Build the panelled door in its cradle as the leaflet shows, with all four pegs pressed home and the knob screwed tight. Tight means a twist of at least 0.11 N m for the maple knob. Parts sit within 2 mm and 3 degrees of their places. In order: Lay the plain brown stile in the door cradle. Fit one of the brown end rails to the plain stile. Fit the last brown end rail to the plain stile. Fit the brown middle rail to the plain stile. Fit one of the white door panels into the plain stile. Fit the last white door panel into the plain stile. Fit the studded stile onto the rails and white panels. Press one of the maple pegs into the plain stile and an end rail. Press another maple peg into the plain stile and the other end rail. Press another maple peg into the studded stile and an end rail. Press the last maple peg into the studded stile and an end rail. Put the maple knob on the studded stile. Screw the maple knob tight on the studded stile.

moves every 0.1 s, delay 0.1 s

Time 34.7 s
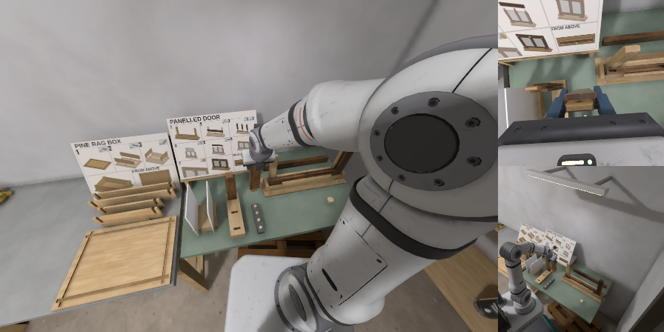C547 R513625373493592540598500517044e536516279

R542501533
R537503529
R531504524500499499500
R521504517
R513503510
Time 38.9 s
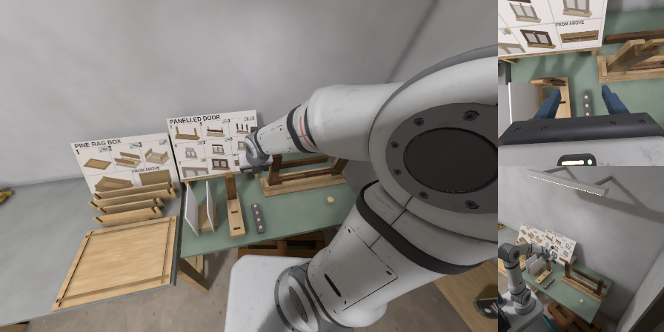C547 R500625365494591541598499517071e535516275

R458509496
R469509499
R480508501
R488505501
R493504501
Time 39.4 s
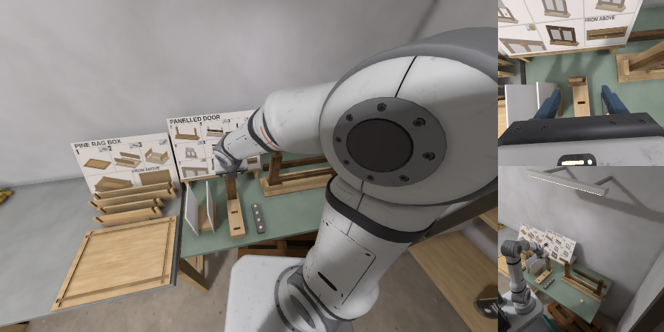C547 R484629364494591541599499517071e528517281

hold
hold
R500500500
hold
hold
R499510505
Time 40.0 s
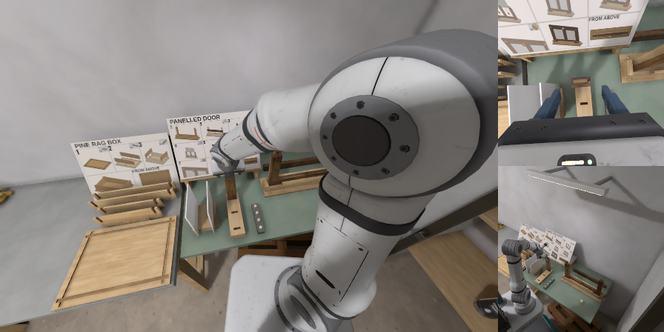C547 R482629364494591541598499517071e528517282

R498521509
R497531513
R497534514
R498533511
R499528509
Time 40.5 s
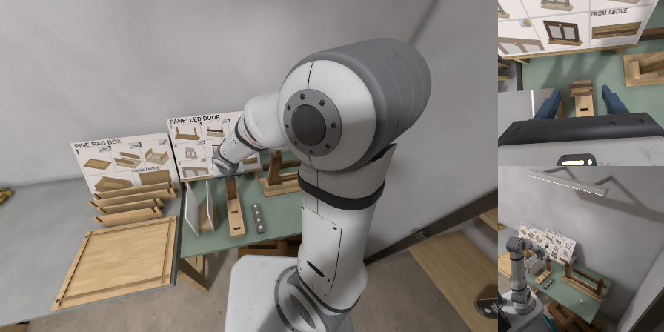C547 R481642370494591541598499517071e519521294

R499518505
R500509503501500500460
R500503501501500500460
R500502500500500500460
R500501500500500500460
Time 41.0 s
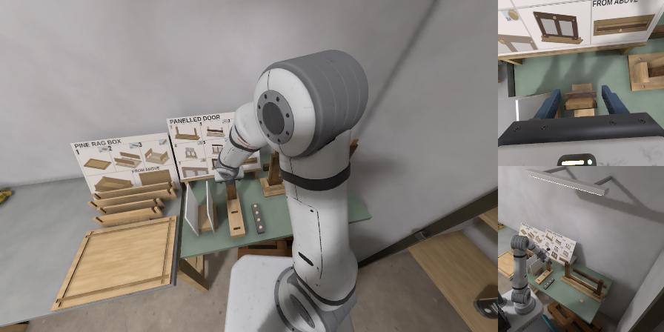C547 R481649372494591542598499518066e516524299

R500500500500500500460
R500500500500500500460
R500500500500500500460
R500500500500500500490
R500500500500500500490
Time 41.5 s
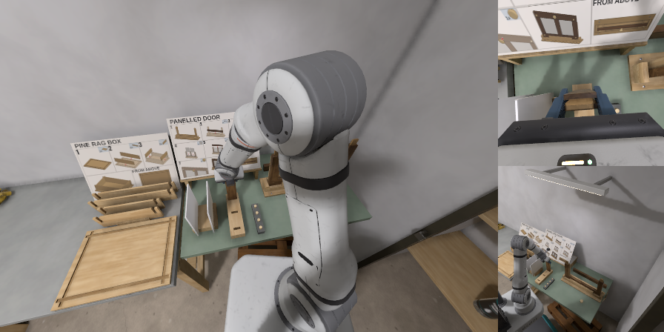C547 R481649372494591542598499518045e516524299

R500500500500500500490
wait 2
R500488501
R501477501
R503467500
R508465499
R523466501
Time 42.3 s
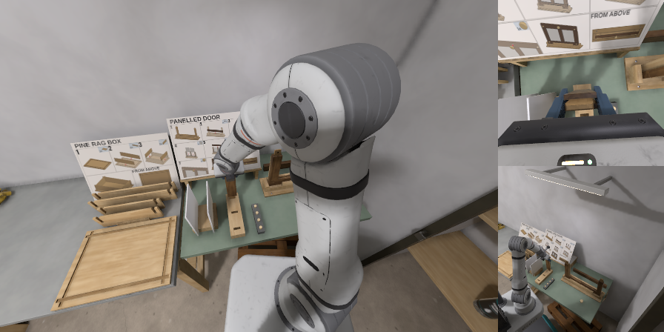C547 R482638372493591542598499518045e522520291

R538470502500500500500
R550476503
R554481504
R555485505
R556487506
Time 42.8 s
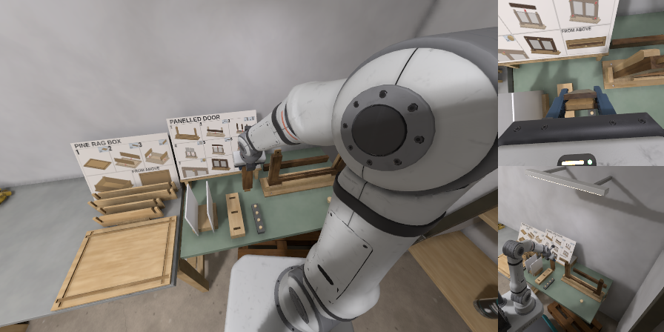C547 R506627373493591541598500518045e535516279

R557489507
R557491509
R557494511
R557496513
R557498515
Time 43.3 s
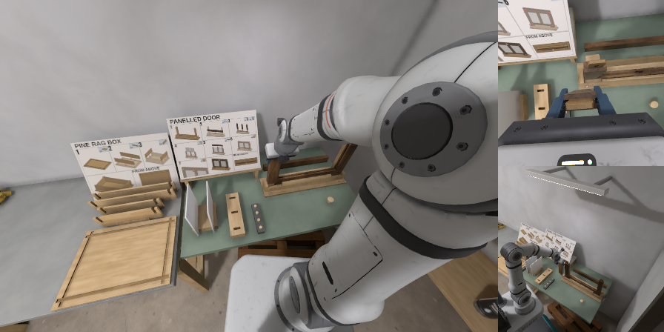C547 R534622377492591541598500518045e539516277

R556499517
R555502520
R554504523
R553505526
R550506528
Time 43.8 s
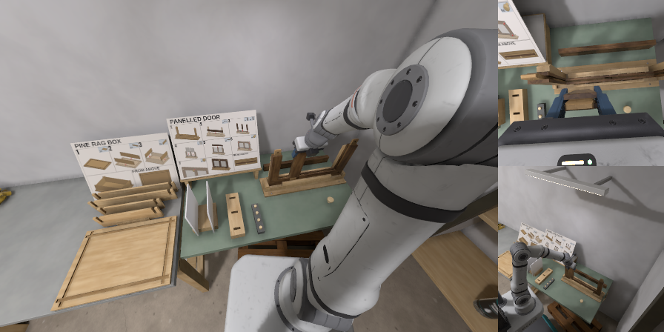C547 R562623386492591541598500518045e546518288

R544506527
R537506524
R526504518
R517502511
R509501506
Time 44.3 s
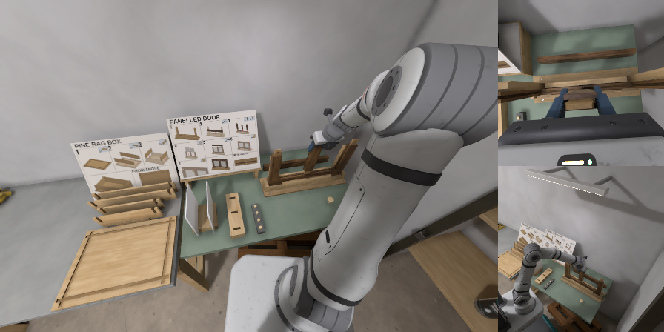C547 R579626397492591541598500518045e553522300

R505500503
R502500502
hold
hold
hold
R499503502
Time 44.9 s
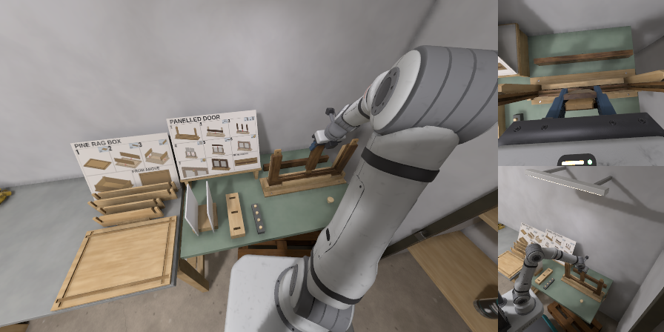C547 R580626398493591541598500518045e554523301

R498507505
R498509504
R499509502501500500500
R500512500
R501515500
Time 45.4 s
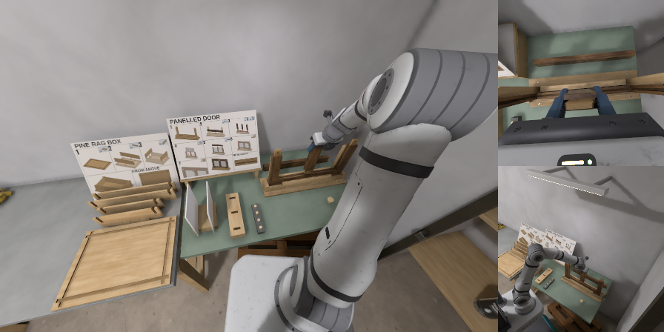C547 R580630399493591542598499518045e555524305

R501517500
R500515500
R500511499
R500507500
hold
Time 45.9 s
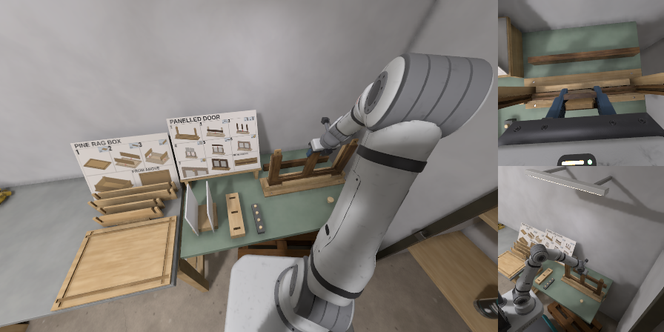C547 R580637399492590542598500518045e556526308

hold
hold
R500502500500500500518
hold
hold
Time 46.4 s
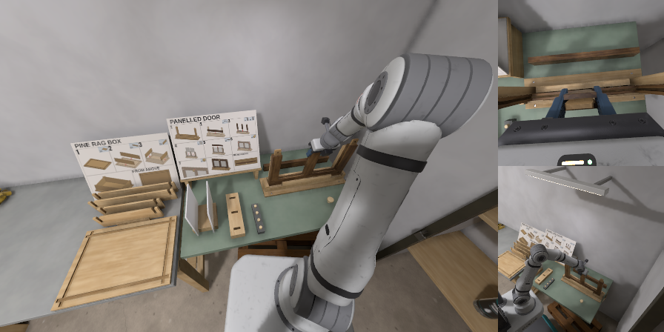C547 R580637399492590542598500518052e556526308

hold
hold
hold
R501496495
R503488486
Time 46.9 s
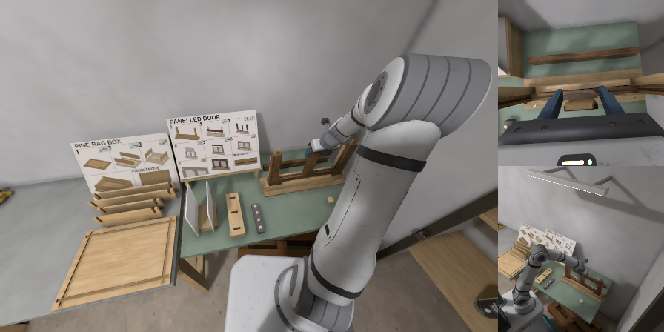C547 R580637399492591542598500518063e556526307

R498481475
R487478465
R473482461500500501500
R461487463
R453493467499500500471
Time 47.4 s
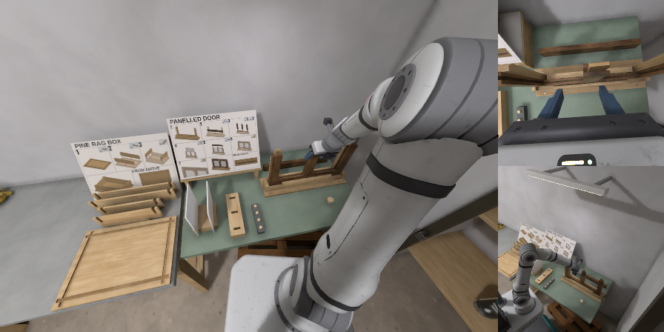C547 R571628383492590542598500518063e549518290

R449496469499500500500
R447498471
R447499472
R446500474
R446501475
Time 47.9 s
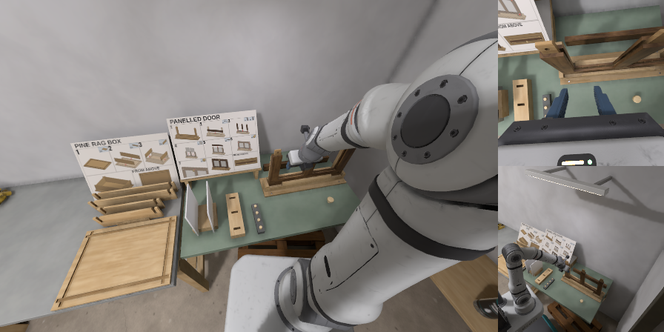C547 R544627369493590542598500518036e540515273

R445501476499499502500
R444501477
R444502477
R444502477
R443502478
